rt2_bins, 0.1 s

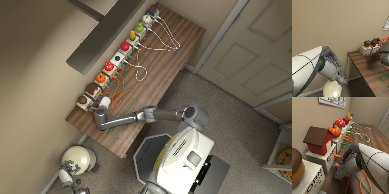R 682 -87 33, 50 0 -86, 0 -100 0, 0, tips 18 40 122, 19 61 123, 7 49 67, -12 47 60. L 519 337 202, 0 -54 -84, -100 0 0, 5, tips 17 -36 122, 18 -66 124, 7 -47 80, -11 -44 72. Base. Camera 245 128 1513, 11 -27 -96, -84 -54 6

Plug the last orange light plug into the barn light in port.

0 128 128 128 128 128 128 255 128 128 128 128 128 128 128 128 128 128 128 128 128 128 128 128 128 128 244 128 128 128 128 128 128 128 128 128 128 128 128 128 128 128
